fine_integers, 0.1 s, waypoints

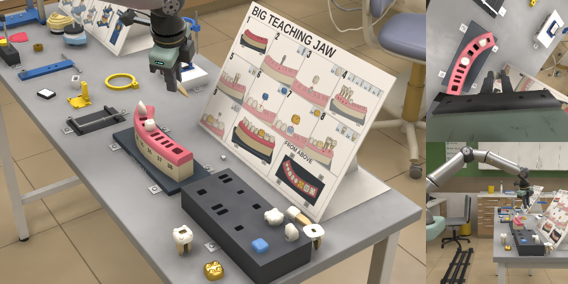R 700 125 155, 18 23 -96, 77 58 29, 16. Camera 112 -910 809, 46 69 -56, 83 -55 0
69989,12463,15536,13460,27333,4494,1639

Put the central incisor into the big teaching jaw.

69688,13731,15648,16575,25737,5694,782
